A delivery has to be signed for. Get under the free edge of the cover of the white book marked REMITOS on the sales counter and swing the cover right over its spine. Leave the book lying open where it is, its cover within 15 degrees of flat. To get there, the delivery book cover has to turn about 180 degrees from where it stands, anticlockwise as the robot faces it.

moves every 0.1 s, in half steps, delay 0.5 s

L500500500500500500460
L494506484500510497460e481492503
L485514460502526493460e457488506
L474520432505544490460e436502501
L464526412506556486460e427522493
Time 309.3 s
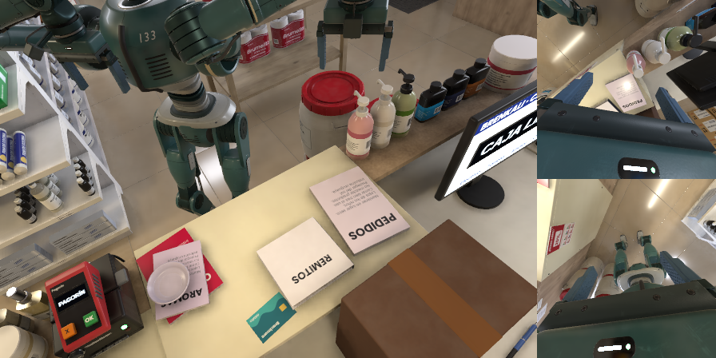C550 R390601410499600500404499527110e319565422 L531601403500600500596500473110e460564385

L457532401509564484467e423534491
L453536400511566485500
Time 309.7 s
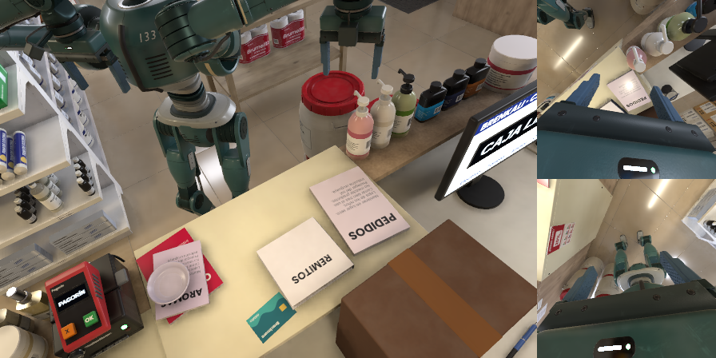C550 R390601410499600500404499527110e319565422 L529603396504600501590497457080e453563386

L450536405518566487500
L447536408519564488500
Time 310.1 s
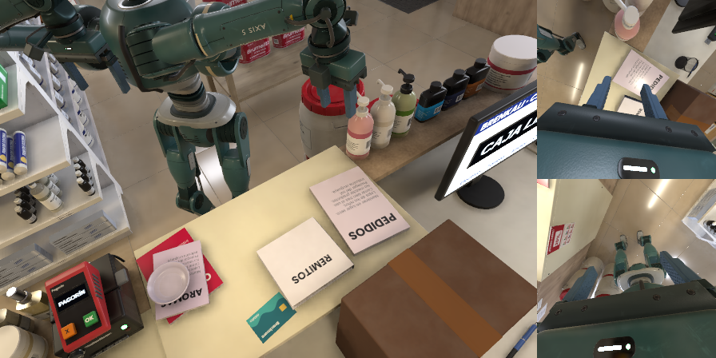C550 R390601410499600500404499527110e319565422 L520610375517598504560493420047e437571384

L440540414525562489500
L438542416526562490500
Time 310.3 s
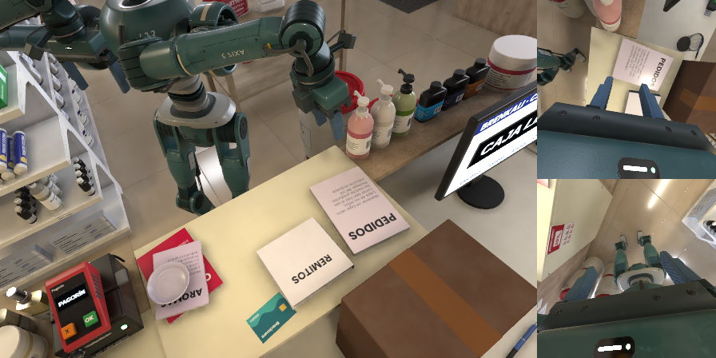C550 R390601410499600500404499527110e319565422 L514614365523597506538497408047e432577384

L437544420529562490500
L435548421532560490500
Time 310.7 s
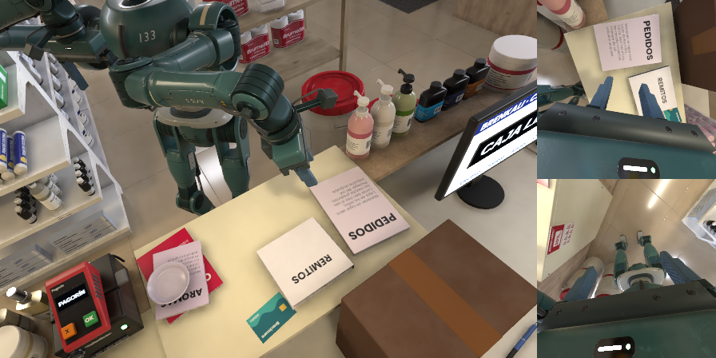C550 R390601410499600500404499527110e319565422 L503621346535593509493512401047e424585385

L444564443534554493500
L456568459532548493500
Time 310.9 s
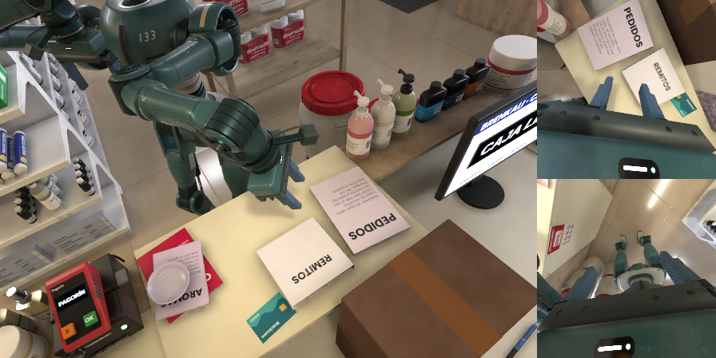C550 R390601410499600500404499527110e319565422 L496626337541591511472523407047e422589385

L473564476526538496500
L491554490519528497500
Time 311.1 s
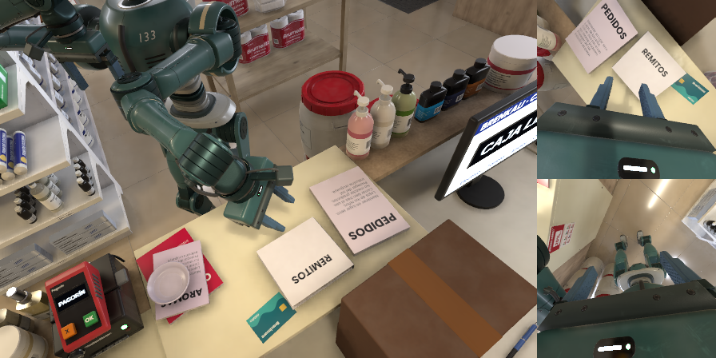C550 R390601410499600500404499527110e319565422 L489631329547588512454536418047e422594384

L501534499511518498500
hold
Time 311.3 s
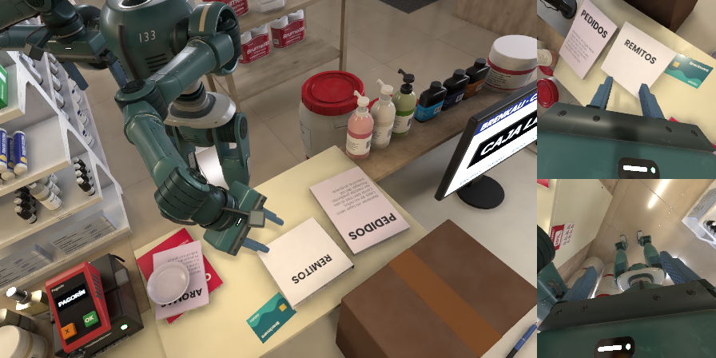C550 R390601410499600500404499527110e319565422 L483637322552584514441547435047e423598383

L500502500
hold
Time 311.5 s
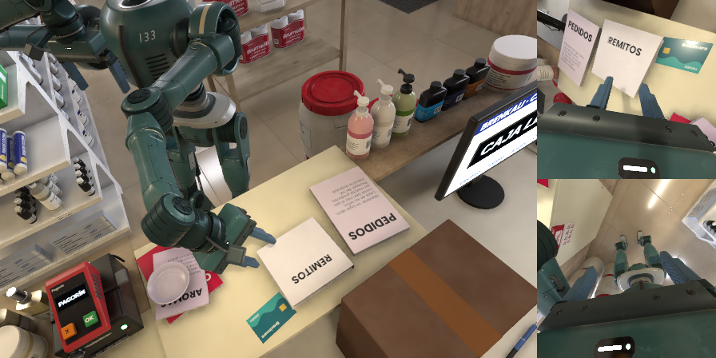C550 R390601410499600500404499527110e319565422 L479645319556582514433554449047e424602383

hold
L506506500
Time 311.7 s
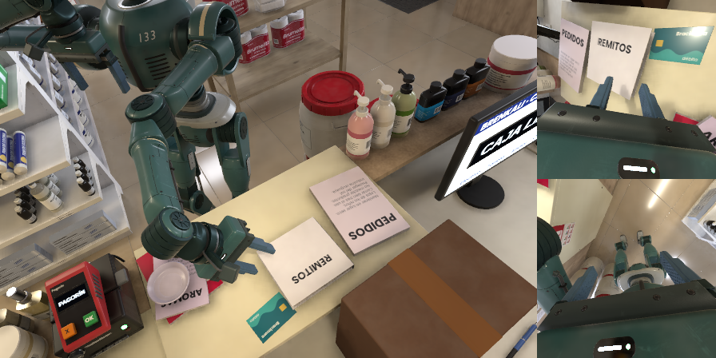C550 R390601410499600500404499527110e319565422 L479649319557581514430557457047e424605383

L515516502501500501500
L519526507
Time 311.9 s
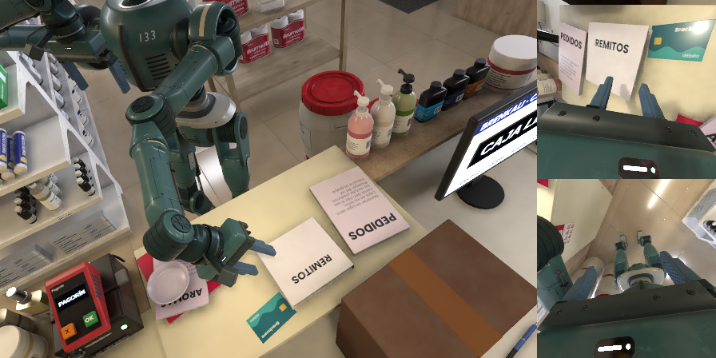C550 R390601410499600500404499527110e319565422 L479649319558581514430557458047e423605383

L521528508
L516524509
L514516509
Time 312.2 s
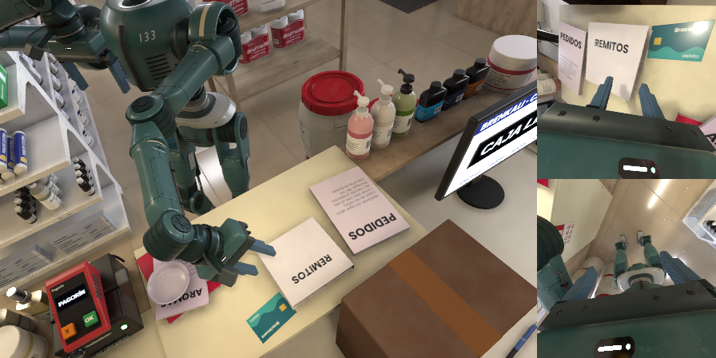C550 R390601410499600500404499527110e319565422 L480649319558581514430557458047e424605383

L508504506
L504494502
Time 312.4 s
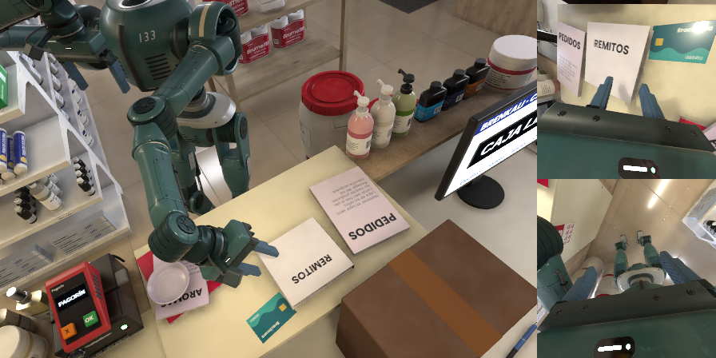C550 R390601410499600500404499527110e319565422 L482652320557581515430557458047e425606382

L503482500
L503470500
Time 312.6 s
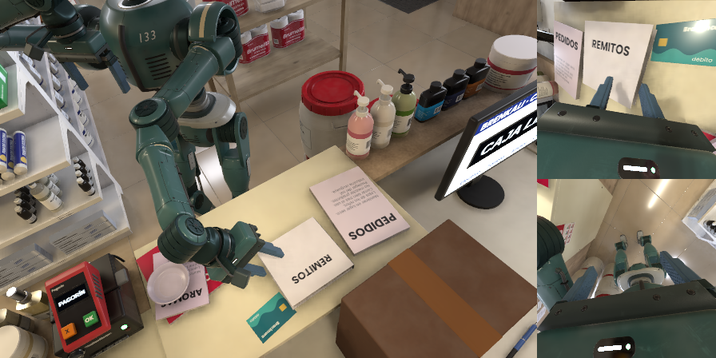C550 R390601410499600500404499527110e319565422 L484655321557581515430557458047e424608382

L505452503
Re499500501 L511438506e496462501
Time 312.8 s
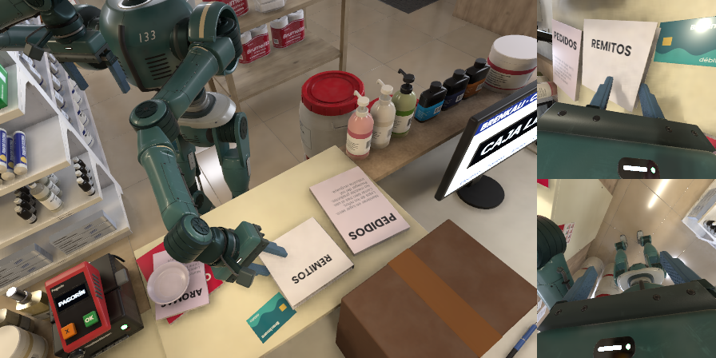C550 R390601410499600500404499527110e319565422 L485655321557581515429557458047e424608383

L519434510496500504500
L522442513492500512500
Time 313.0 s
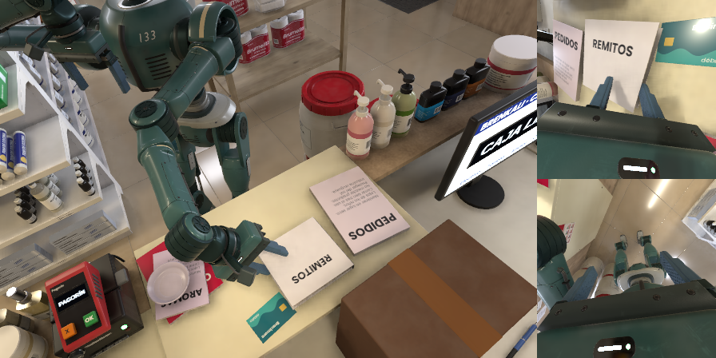C550 R390601410499600500404499527110e319565422 L485654321557581514429557458047e424607383

L516460509494500511500
L508482503497500505500
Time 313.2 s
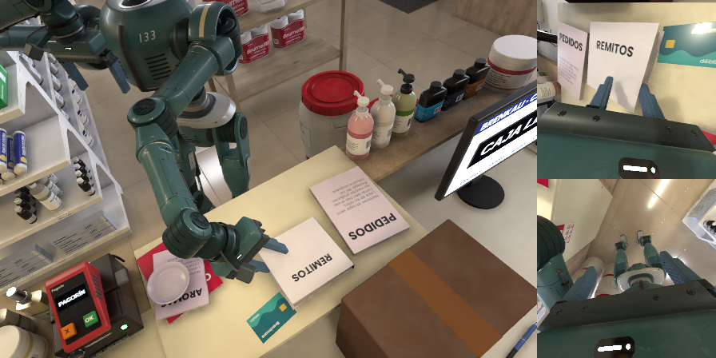C550 R390601410499600500404499527110e319565422 L485649322557581514429557458047e424605383

hold
hold
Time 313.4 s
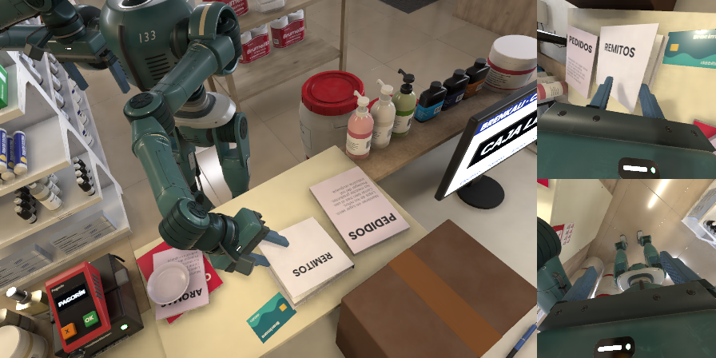C550 R390601410499600500404499527110e319565422 L487642323556582513429556457047e423600383

L501498501
L510488505497500505500
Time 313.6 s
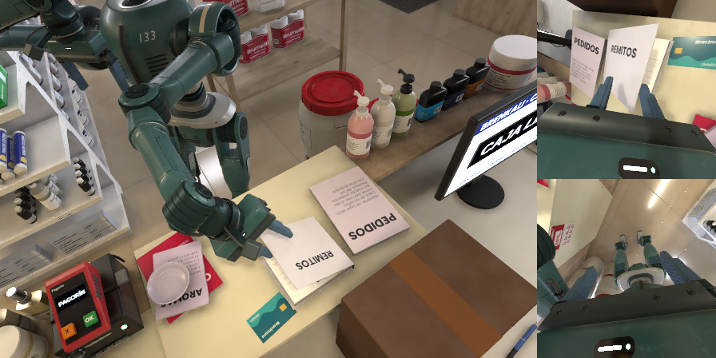C550 R390601410499600500404499527110e319565422 L489638324552585511426551456047e423596383

L519474510494500511500
L533462519492498518500
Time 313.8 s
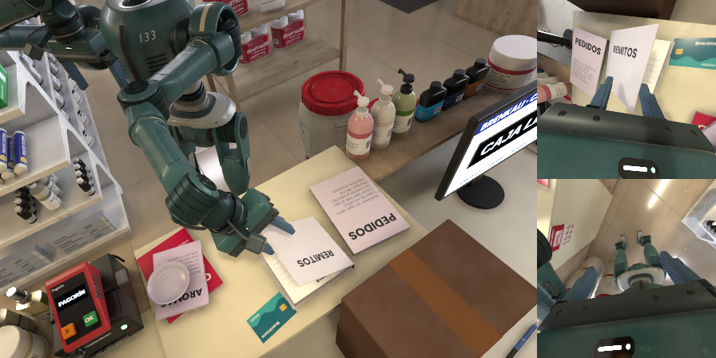C550 R390601410499600500404499527110e319565422 L489637324552585511426551456047e423596383

L545458524490498522500
L559458530489498526500
L568464534488498529500
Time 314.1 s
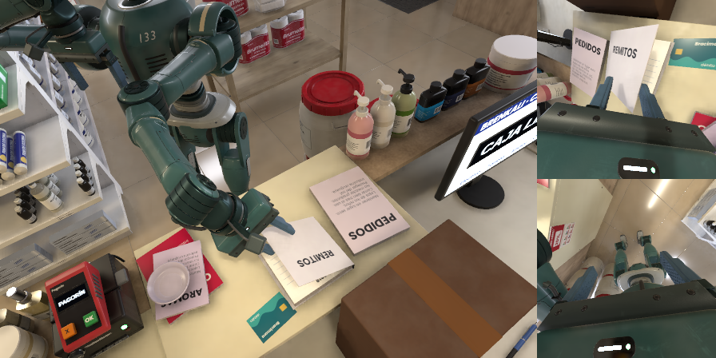C550 R390601410499600500404499527110e319565422 L490637324551585511426550456047e424595383

L576474537490498531500
L580484536490498531500
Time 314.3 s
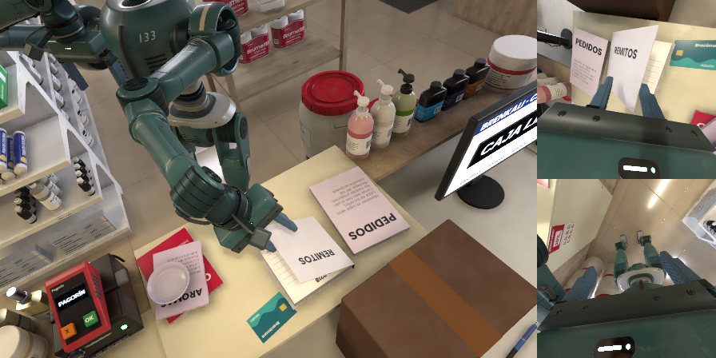C550 R390601410499600500404499527110e319565422 L492634325547588508423545454047e425591383

L582500532488498529500
L579518529488500529500
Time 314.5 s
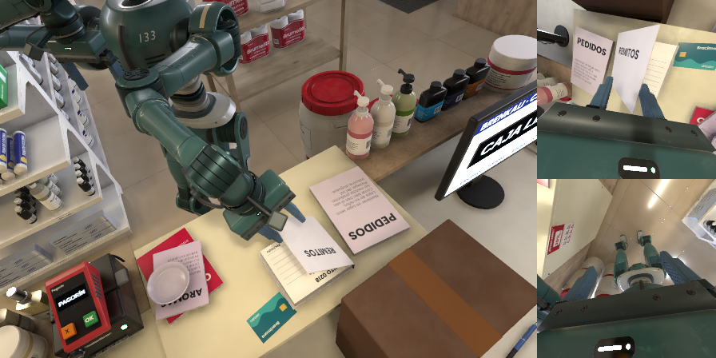C550 R390601410499600500404499527110e319565422 L497629328539592505420537452047e429585382

L578530530488500529500
L573538531490500531500
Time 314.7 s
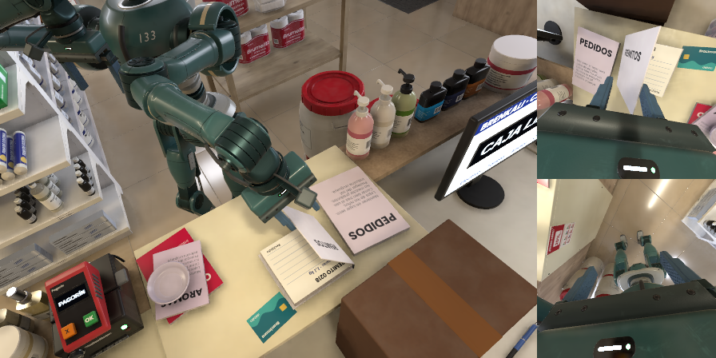C550 R390601410499600500404499527110e319565422 L504626332528596502417525450047e436579382

L568546531488500532500
L561554529488500532500
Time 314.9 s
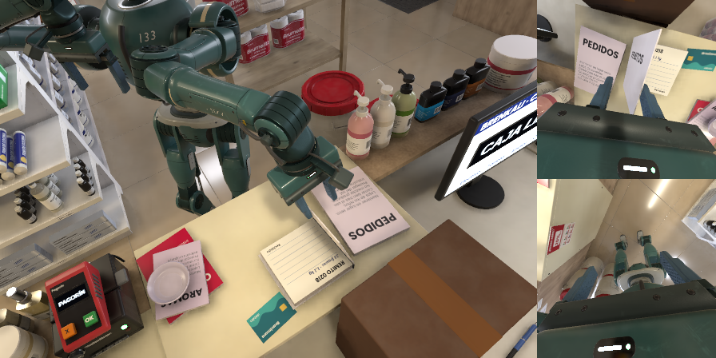C550 R390601410499600500404499527110e319565422 L513625336517598498415514449047e445575381

L551558524488500529500
L539558519489502526500
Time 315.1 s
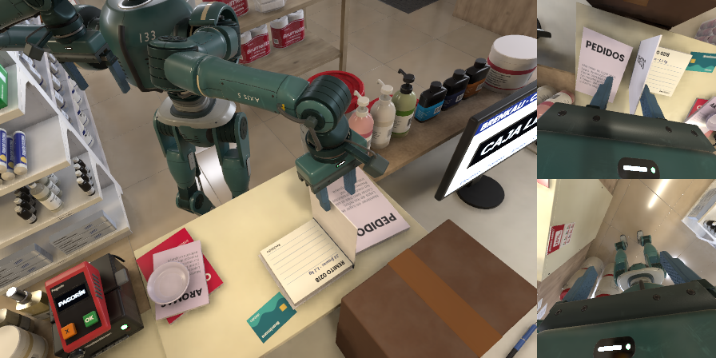C550 R390601410499600500404499527110e319565422 L521628339507600494414503449047e456573381

L528554513490502522500
L519546510492500518500
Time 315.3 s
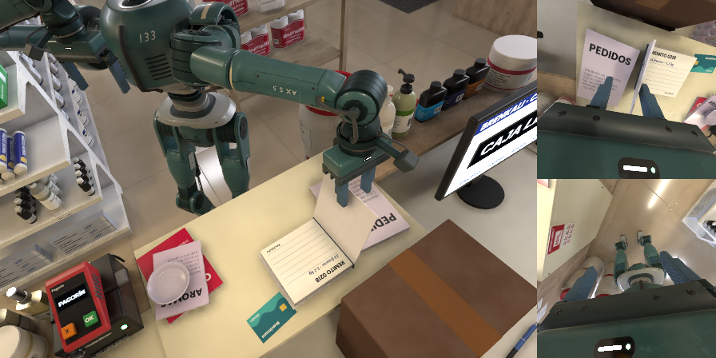C550 R390601410499600500404499527110e319565422 L529632342495599491415491449047e467573382

L511538506495500512500
L507528505498500507500
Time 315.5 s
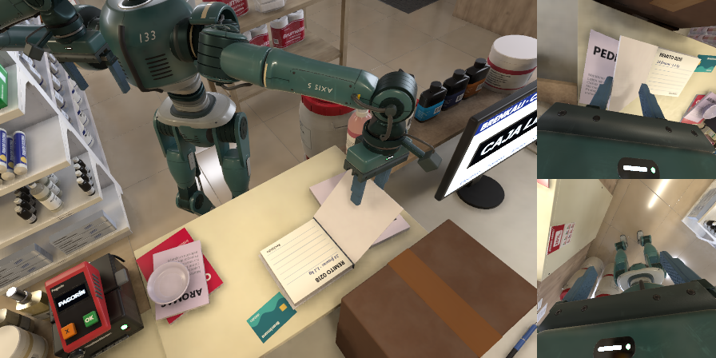C550 R390601410499600500404499527110e319565422 L535638345483598486416479450047e478575383

L503516503
hold
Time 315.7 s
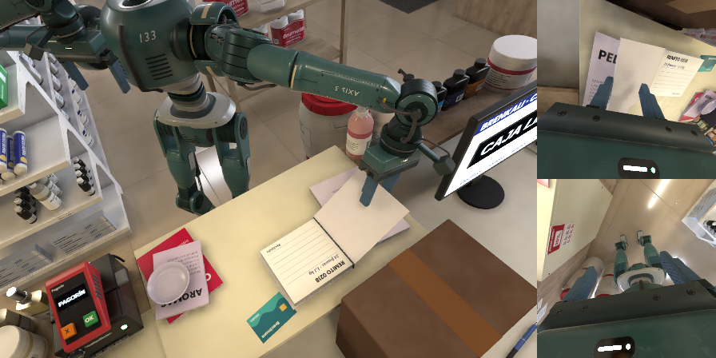C550 R390601410499600500404499527110e319565422 L539644347474595483418469451047e486579385

hold
hold
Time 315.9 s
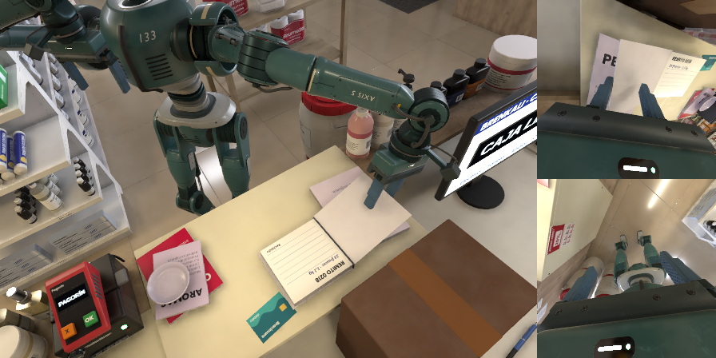C550 R390601410499600500404499527110e319565422 L540649348468593480421463452047e490581386

L500500500500500500540
L500500500499500501540
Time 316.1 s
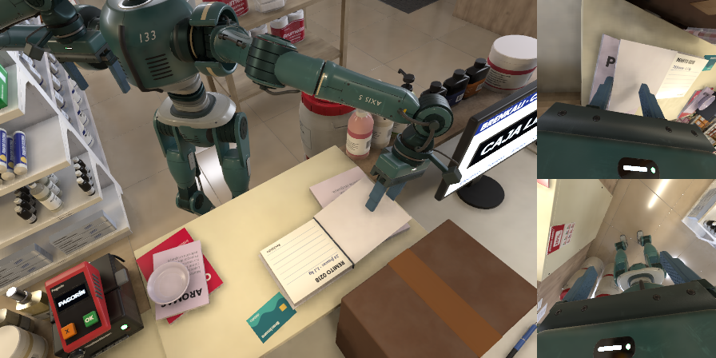C550 R390601410499600500404499527110e319565422 L541652348466592480421461452047e492583386

L500500500499500501538
L500500500500500500500
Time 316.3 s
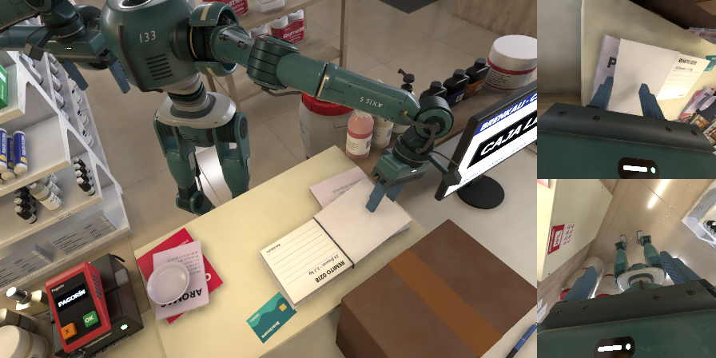C550 R390601410499600500404499527110e319565422 L541652348467592480421461452047e491583386

hold
hold
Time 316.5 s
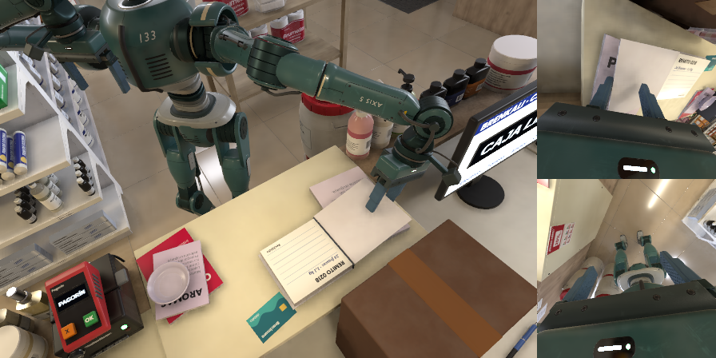C550 R390601410499600500404499527110e319565422 L541652348467592480421461452050e491583386

hold
hold
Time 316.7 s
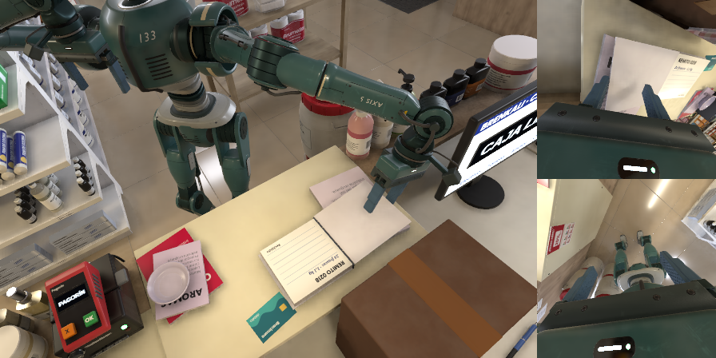C550 R390601410499600500404499527110e319565422 L541652348466592480421460453068e492583386

L500490500
L503474500
